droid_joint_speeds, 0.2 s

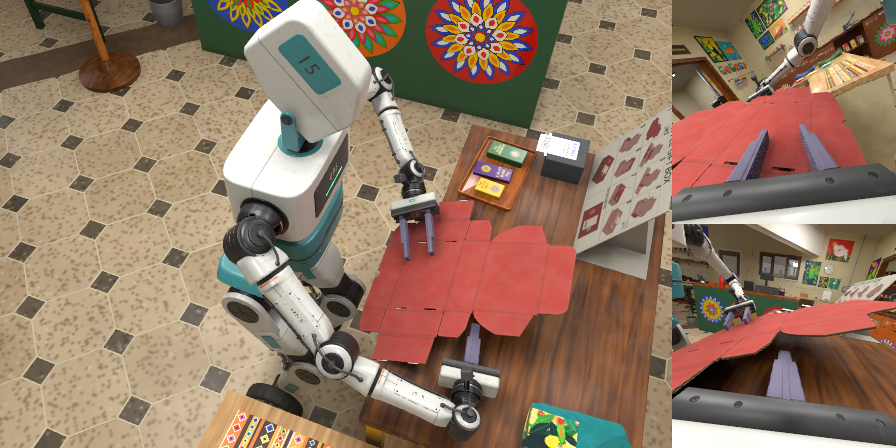R joints 52 21 -32 34 -64 97 -101, 553 -113 876, -12 98 -18, 99 12 0, 0. L joints 3 64 -47 120 -18 20 -147, 358 73 857, 38 -91 -15, -87 -29 -40, 56. Torso joints 328. Base. Camera 544 -918 2233, -25 57 -78, 93 37 -2

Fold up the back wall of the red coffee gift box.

[0.07, -0.26, -0.12, -0.01, -0.08, -0.12, 0.05, 1.00, 0.00, 0.00, 0.00, 0.00, 0.00, 0.00, 0.00, 0.56, 0.000, 0.000, 0.000, 0.00]
